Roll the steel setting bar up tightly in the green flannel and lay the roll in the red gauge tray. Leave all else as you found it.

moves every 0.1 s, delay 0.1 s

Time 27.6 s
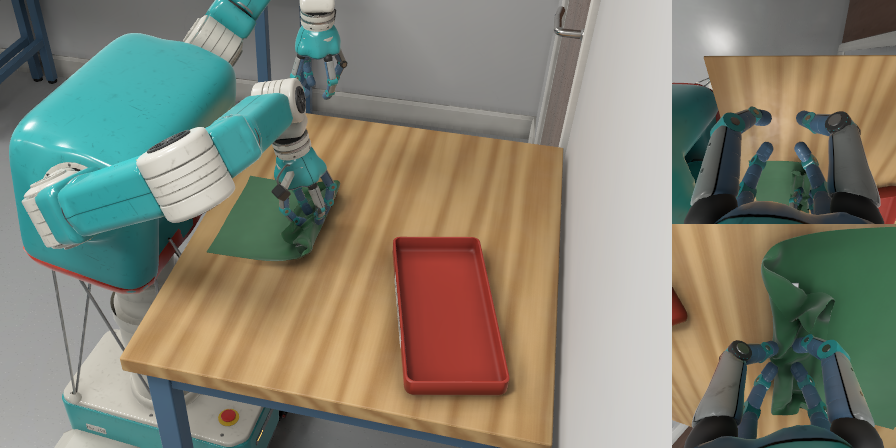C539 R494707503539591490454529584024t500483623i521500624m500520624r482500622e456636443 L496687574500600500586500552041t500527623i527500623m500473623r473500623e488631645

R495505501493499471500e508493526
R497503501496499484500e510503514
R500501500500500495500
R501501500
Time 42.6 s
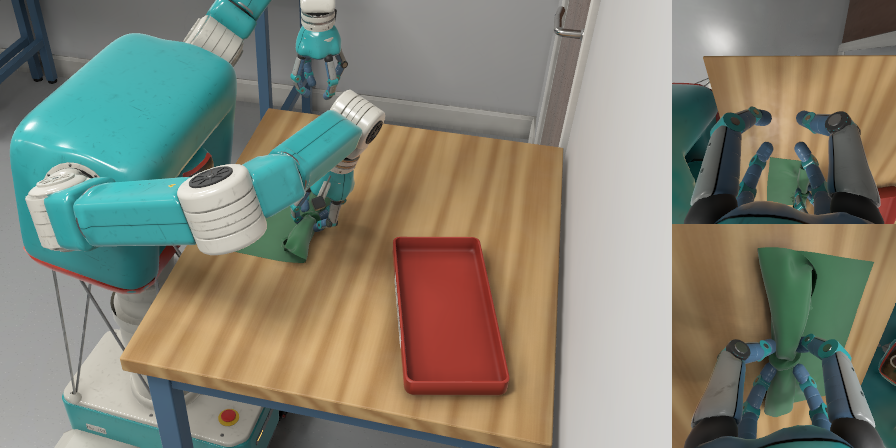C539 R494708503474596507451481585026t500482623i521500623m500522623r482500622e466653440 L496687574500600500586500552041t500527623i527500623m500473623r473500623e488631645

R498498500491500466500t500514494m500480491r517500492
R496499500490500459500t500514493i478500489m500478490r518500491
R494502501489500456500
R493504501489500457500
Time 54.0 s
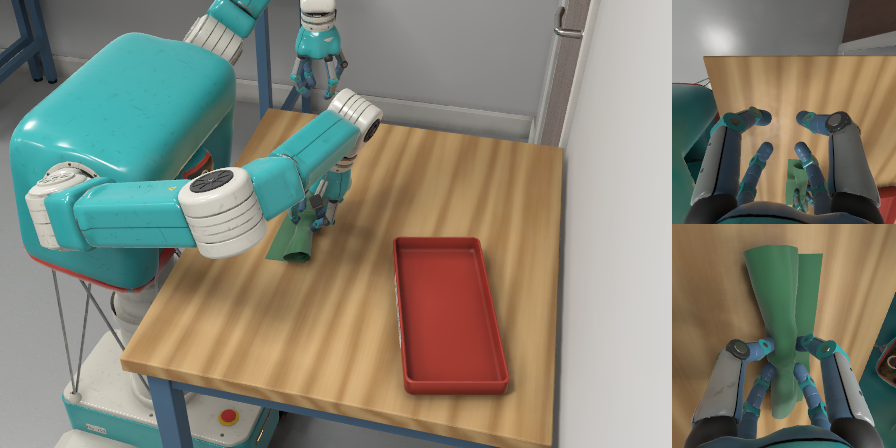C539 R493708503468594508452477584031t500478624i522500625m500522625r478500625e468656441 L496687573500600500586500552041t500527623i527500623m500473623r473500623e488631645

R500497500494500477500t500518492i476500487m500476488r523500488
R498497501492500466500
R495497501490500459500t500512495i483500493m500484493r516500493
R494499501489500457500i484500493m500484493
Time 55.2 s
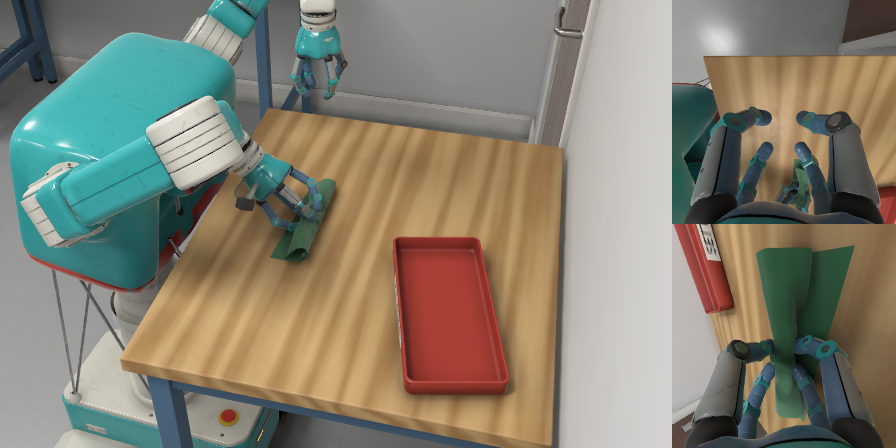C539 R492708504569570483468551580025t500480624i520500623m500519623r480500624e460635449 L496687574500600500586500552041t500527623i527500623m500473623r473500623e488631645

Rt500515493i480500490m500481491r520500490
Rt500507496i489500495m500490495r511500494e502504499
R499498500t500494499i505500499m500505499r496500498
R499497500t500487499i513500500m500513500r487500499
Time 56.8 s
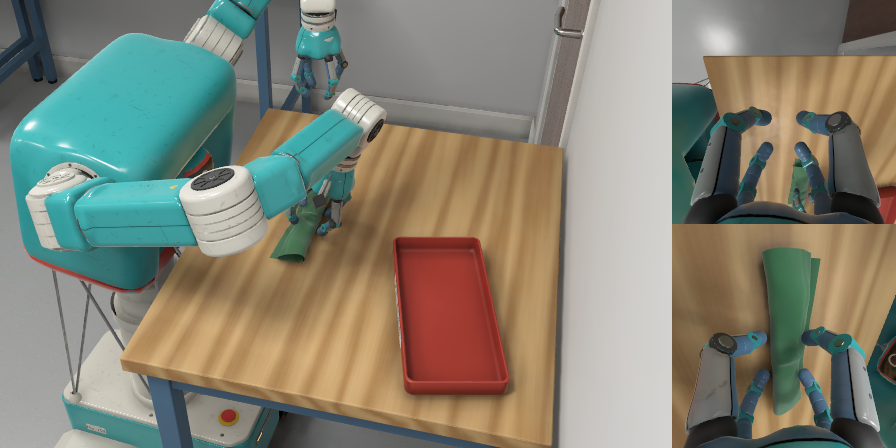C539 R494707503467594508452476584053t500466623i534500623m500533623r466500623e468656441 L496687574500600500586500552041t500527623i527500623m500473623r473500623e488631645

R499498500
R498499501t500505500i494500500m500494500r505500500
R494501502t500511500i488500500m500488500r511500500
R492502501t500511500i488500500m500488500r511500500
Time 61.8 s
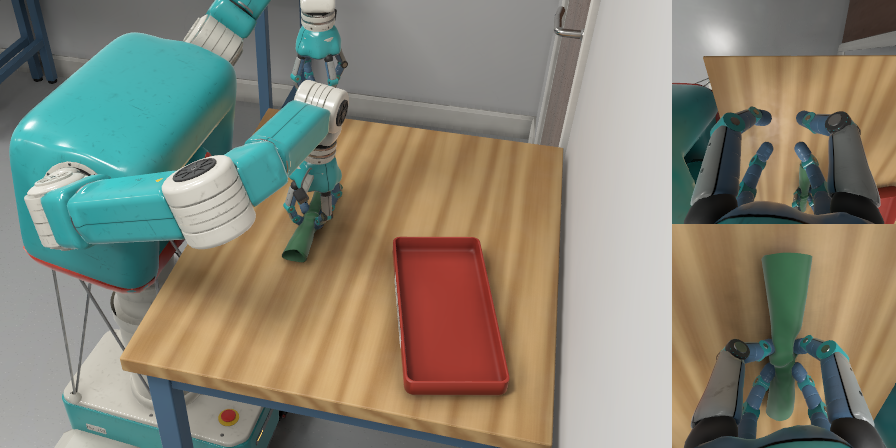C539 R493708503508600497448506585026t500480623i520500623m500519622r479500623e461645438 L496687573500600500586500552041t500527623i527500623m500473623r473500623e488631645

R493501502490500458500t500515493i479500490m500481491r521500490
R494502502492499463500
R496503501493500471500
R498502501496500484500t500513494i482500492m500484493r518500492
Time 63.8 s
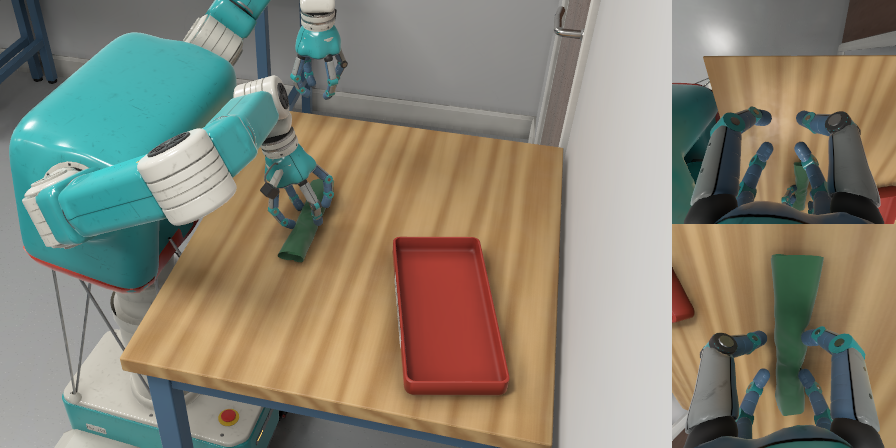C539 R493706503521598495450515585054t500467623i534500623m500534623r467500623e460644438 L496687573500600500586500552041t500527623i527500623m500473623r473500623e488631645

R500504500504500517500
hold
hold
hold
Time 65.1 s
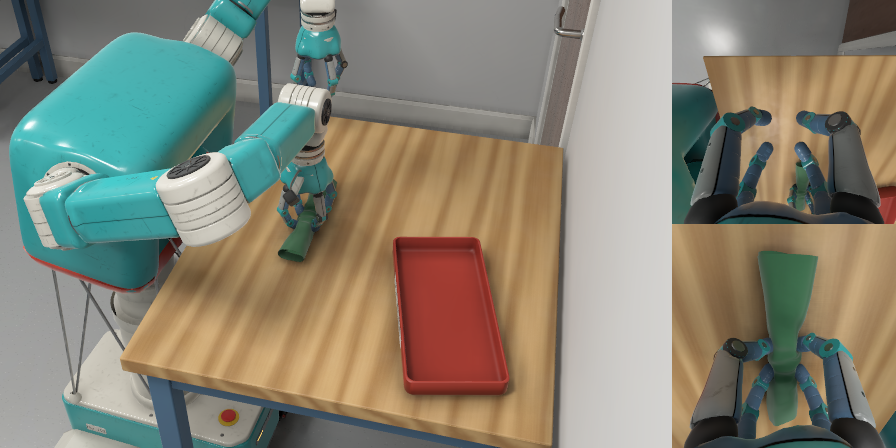C539 R492709504500600500448500585031t500479623i522500623m500523623r478500623e463649438 L496687574500600500586500552041t500527623i527500623m500473623r473500623e488631645

Rm500466479
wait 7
R500497500
R500486500
R500472499
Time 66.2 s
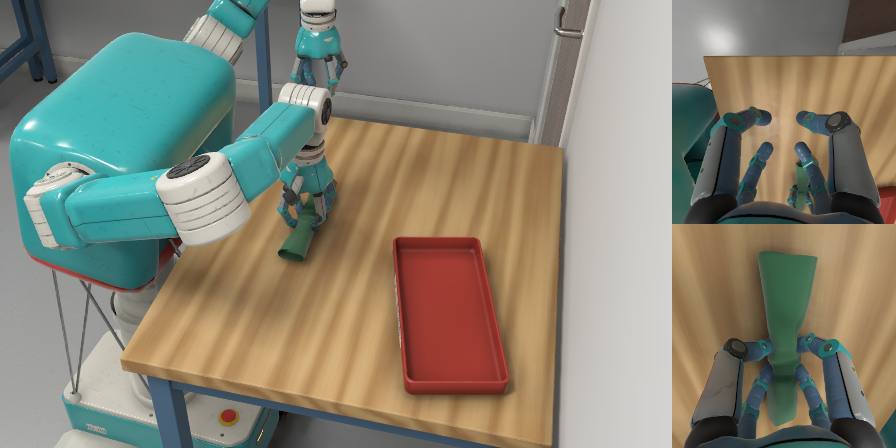C539 R492708503500600500448500585030t500479623i522500623m500523623r478500623e462648438 L496687573500600500586500552041t500527623i527500623m500473623r473500623e488631645

R505458493500499500500
R512454485500498500500
R524469471500496500500
R535487459500494500500
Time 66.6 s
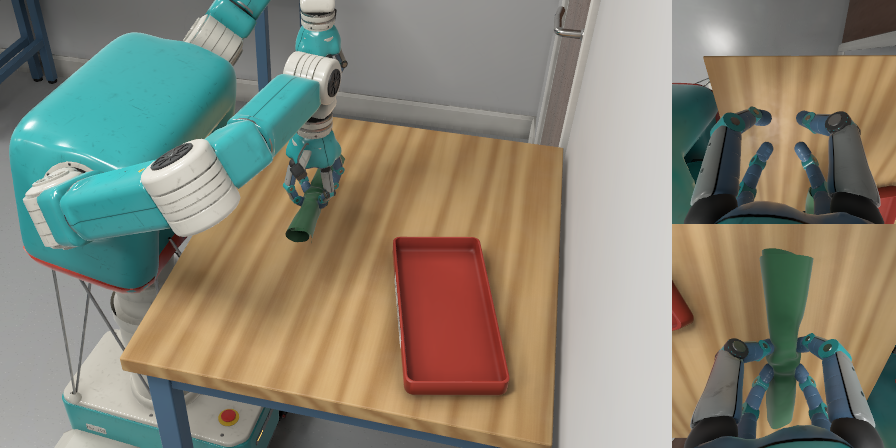C539 R498692496500600500445500584029t500479623i522500623m500522623r478500623e459644436 L496687574500600500586500552041t500527623i527500623m500473623r473500623e488631645

R540498453500494500500t500521489i470500482m500469482r531500482
R540500453499494500500t500523487i467500479m500467479r533500479
R539500453499494499500
R538500454500494499500
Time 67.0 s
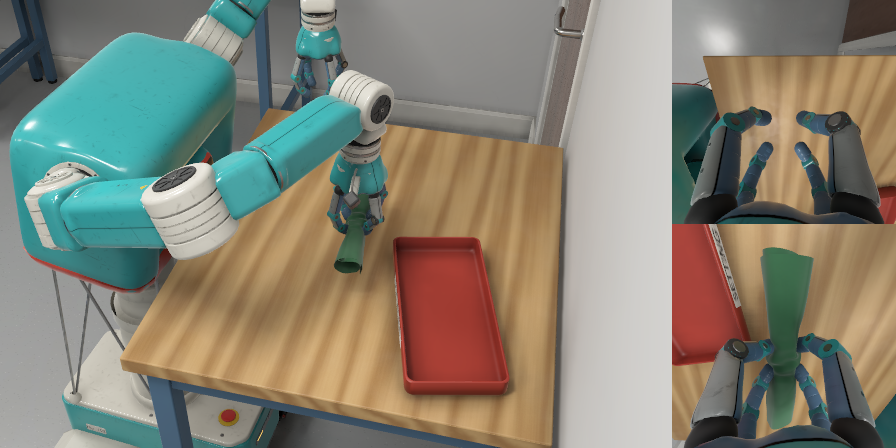C539 R516693476500600500438500578029t500479623i522500623m500522623r478500623e460650432 L496687574500600500586500552041t500527623i527500623m500473623r473500623e488631645

R537500456500494499500
R532500462499495499500
R527499468499495499500
R522499473499496500500i467500480
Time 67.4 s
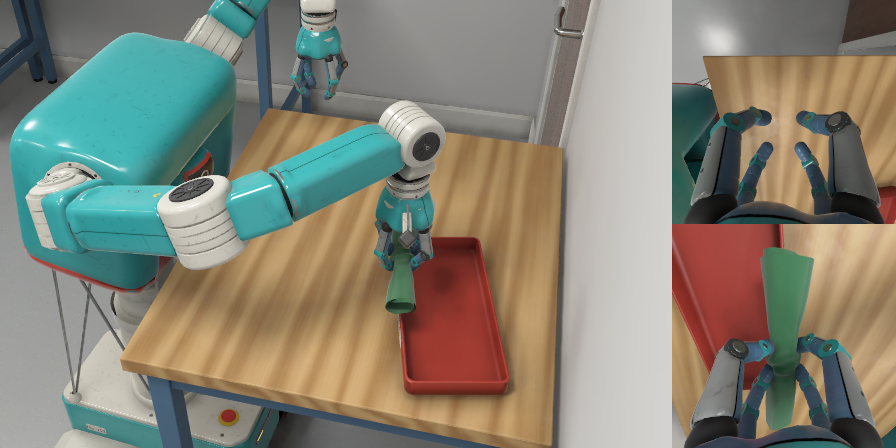C539 R531694458500600500431500573030t500479623i522500623m500523623r478500623e464655435 L496687573500600500585500552041t500527623i527500623m500473623r473500623e488631645

R517497479499497500500
R512496486
R506497493500499499500
R501497498
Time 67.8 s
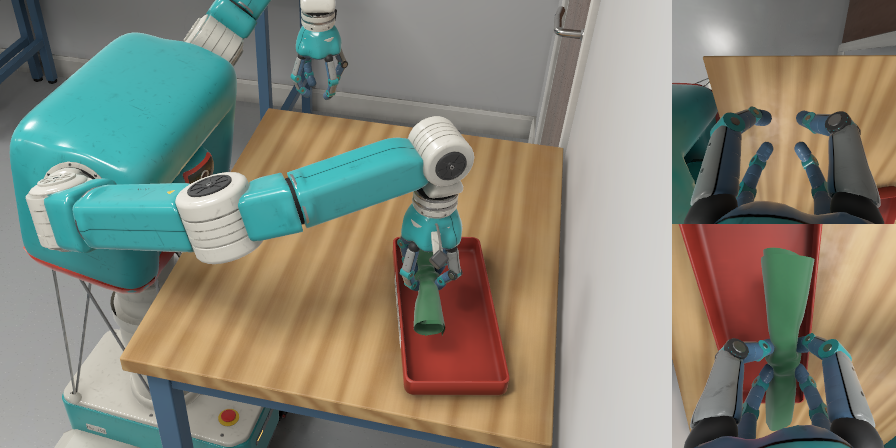C539 R537694451500600500429500571030t500479623i522500623m500523623r478500623e467657439 L496687573500600500586500552041t500527623i527500623m500473623r473500623e488631645

hold
hold
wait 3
R499496501
hold
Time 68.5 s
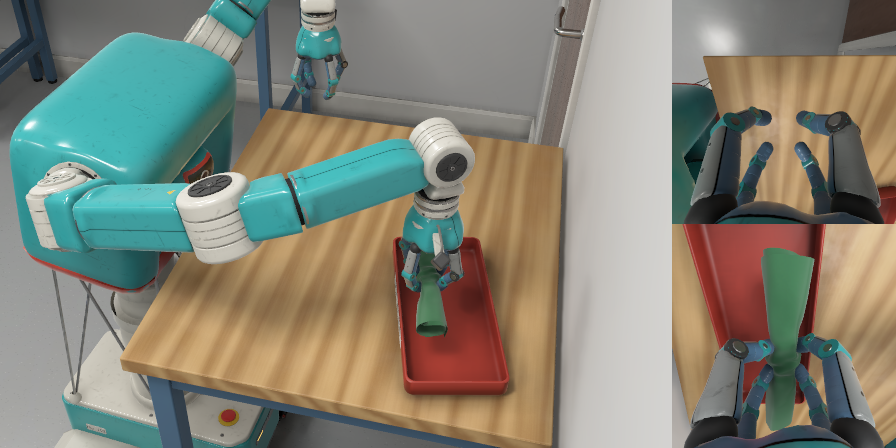C539 R537694452500600500429500571030t500479623i522500623m500523623r478500623e467656439 L496687573500600500586500552041t500527623i527500623m500473623r473500623e488631645

hold
hold
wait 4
R499504500
R500510500
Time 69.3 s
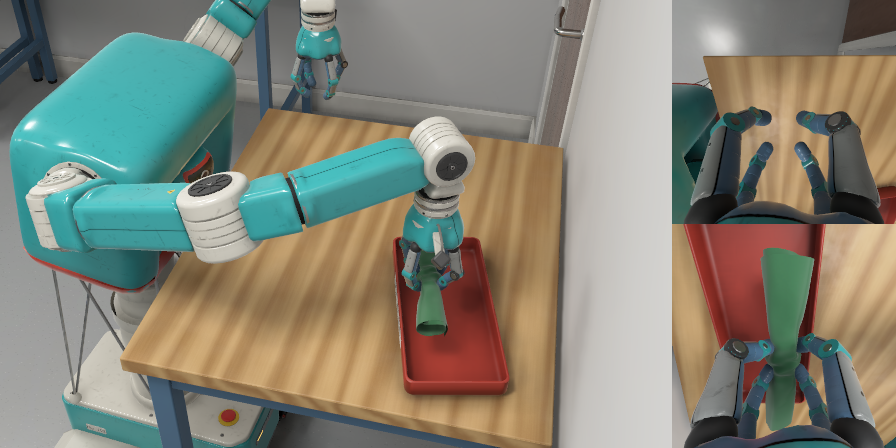C539 R537694452500600500429500571030t500479623i522500623m500523623r478500623e467657439 L496687573500600500586500552041t500527623i527500623m500473623r473500623e488631645

R502516499
R504518499
R508517500500499500500
R511513500
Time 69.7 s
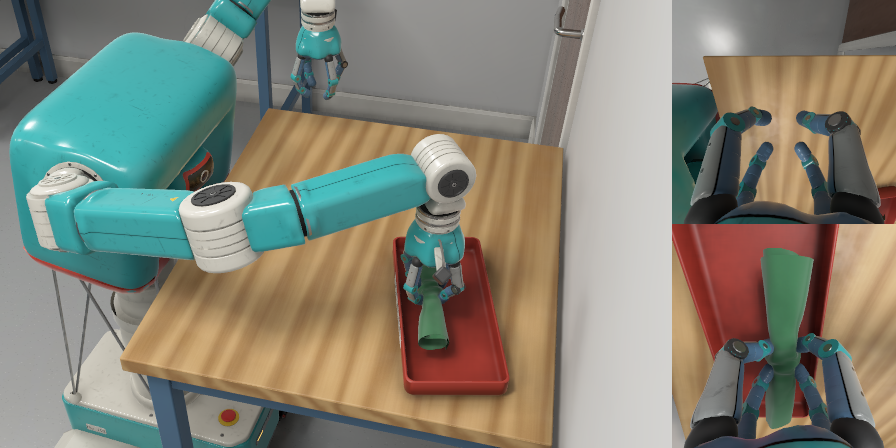C539 R539702451500600500429500570030t500479623i522500623m500523623r478500623e469661439 L496687573500600500586500552041t500527623i527500623m500473623r473500623e488631645

R511509500
R509506500
R507504500
R504502500
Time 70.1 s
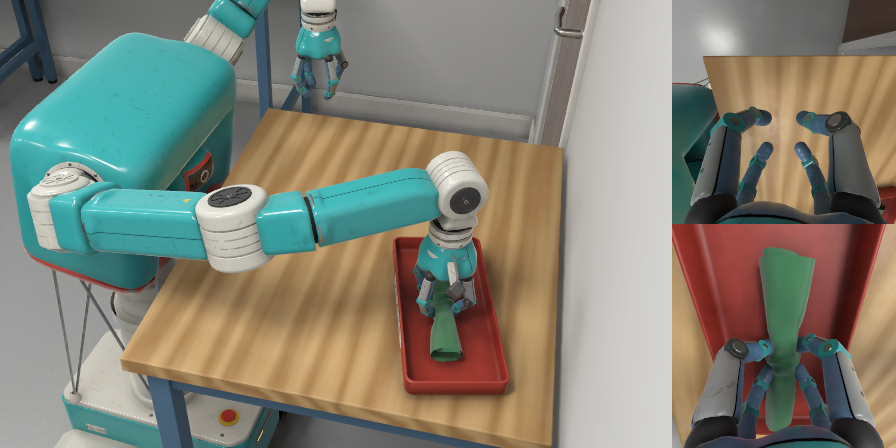C539 R544707451500600500429500570030t500479623i522500623m500523623r478500623e473664444 L496687573500600500586500552041t500527623i527500623m500473623r473500623e488631645

R501499501
R500498500
hold
hold
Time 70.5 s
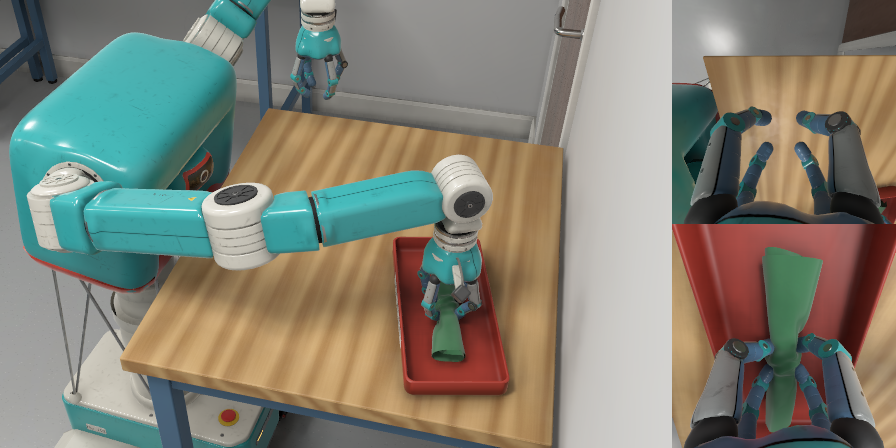C539 R545708451500600500429500570030t500480623i522500623m500523623r478500623e473665445 L496687573500600500586500552041t500527623i527500623m500473623r473500623e488631645

hold
R499499501t500521488i469500481m500468481r532500481
Rt500510495i482500491m500482491r518500491
Rt500493499i503500498m500503498r497500498
Rt500484501i514500500m500513500r486500500
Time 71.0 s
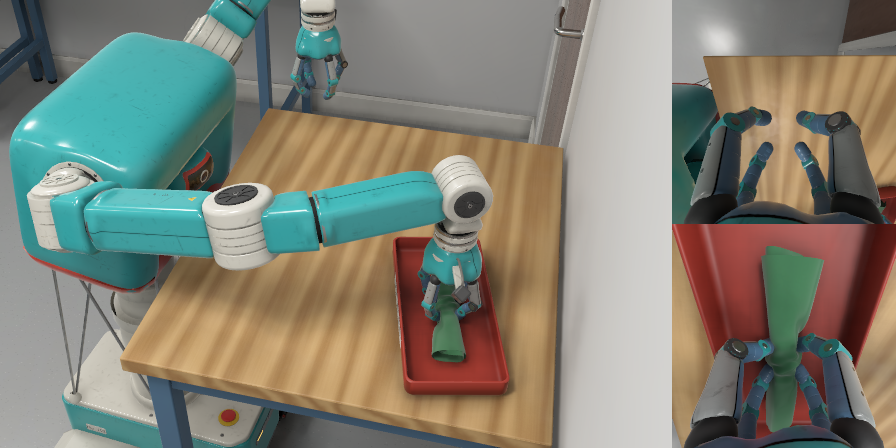C539 R545708451500600500429500570033t500478622i524500623m500524623r477500623e473665445 L496687573500600500586500552041t500527623i527500623m500473623r473500623e488631645

Rt500484501i515500500m500515500r485500500
Rm500513501r486500501
Rt500496500i505500500m500506500r494500500
Rt500500499m500501500r499500500
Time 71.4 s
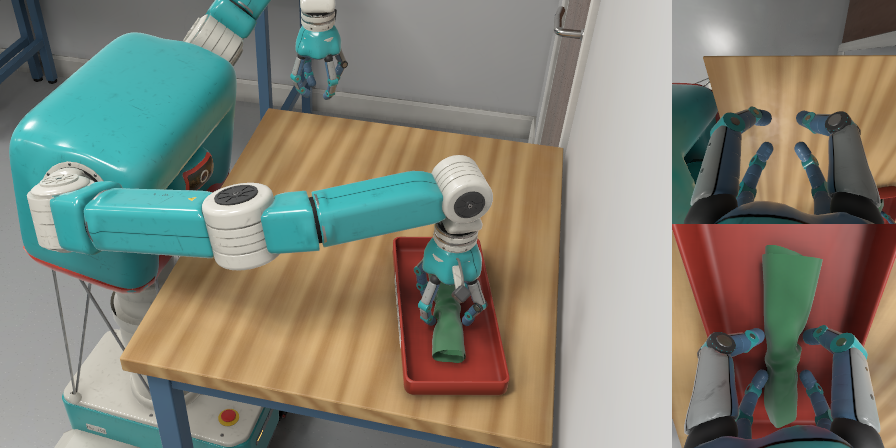C539 R545708451500600500429500570061t500463623i537500623m500537623r463500623e473665445 L496687573500600500586500552041t500527623i527500623m500473623r473500623e488631645

Rt500501500
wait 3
R499494500
R499483500
R496470501
R490460502
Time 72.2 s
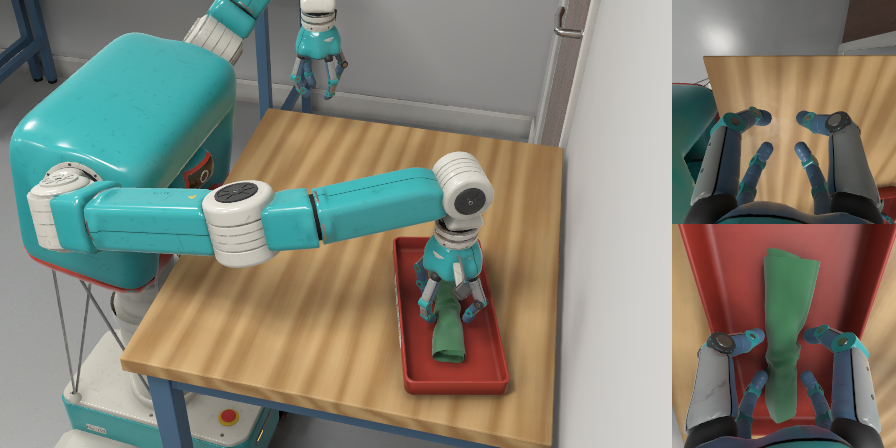C539 R544704451500600500429500570061t500463623i537500623m500537623r463500623e473662447 L496687573500600500586500552041t500527623i527500623m500473623r473500623e488631645

R482459503
R471468505
R463478506
R460483507
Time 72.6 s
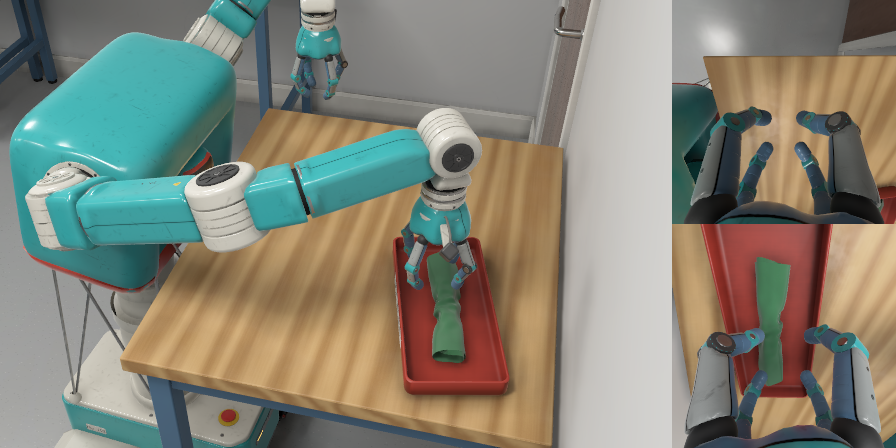C539 R535689453500600499428501570061t500463623i537500623m500537623r463500623e465653437 L496687574500600500586500552041t500527623i527500623m500473623r473500623e488631645

R460484508e473486473
R464486507e475487479
R469488505
R476491504
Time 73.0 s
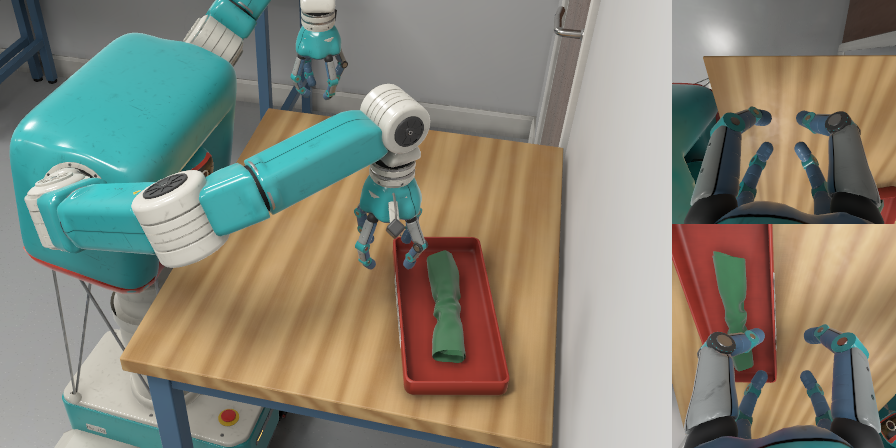C539 R519683456501600499429501570061t500463623i537500623m500537623r463500623e454648427 L496687573500600500586500552041t500527623i527500623m500473623r473500623e488631645

R482493503
R490495502
hold
hold
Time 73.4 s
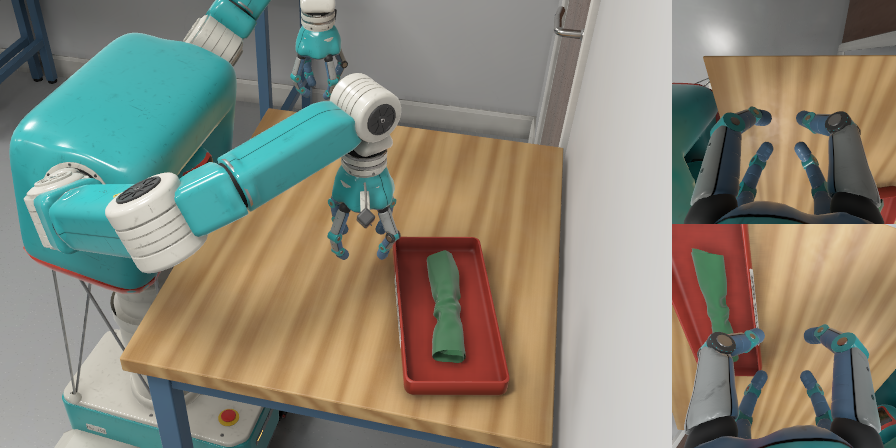C539 R512681457500600499428501570061t500463623i537500623m500537623r463500623e451647425 L496687573500600500586500552041t500527623i527500623m500473623r473500623e488631645

hold
hold
hold
hold
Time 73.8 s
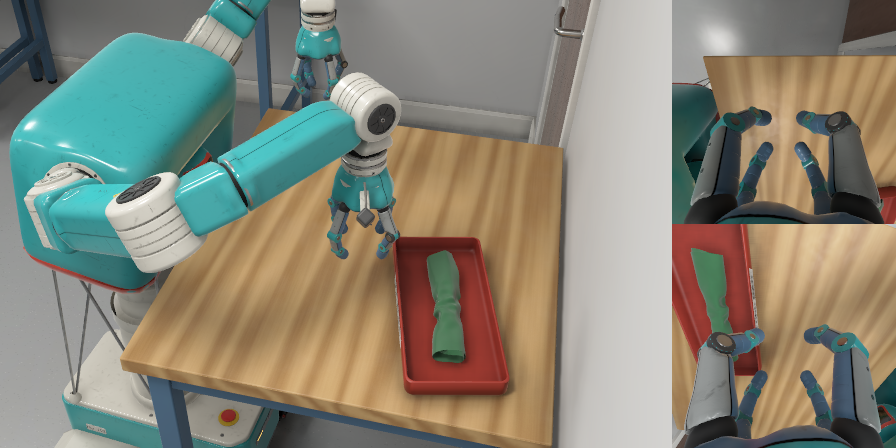C539 R513681457500600499429501570061t500463623i537500623m500537623r463500623e451647425 L496687573500600500586500552041t500527623i527500623m500473623r473500623e488631645

hold
hold
hold
hold
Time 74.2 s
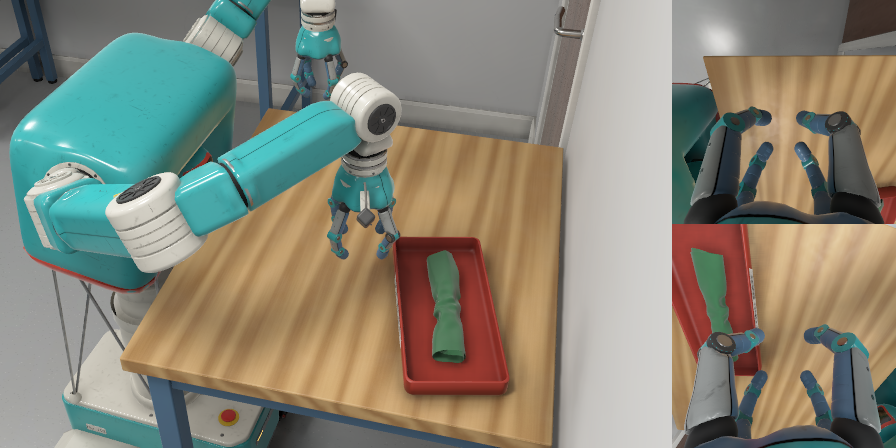C539 R513681457500600499429501570061t500463623i537500623m500537623r463500623e451647425 L496687573500600500586500552041t500527623i527500623m500473623r473500623e488631645

done
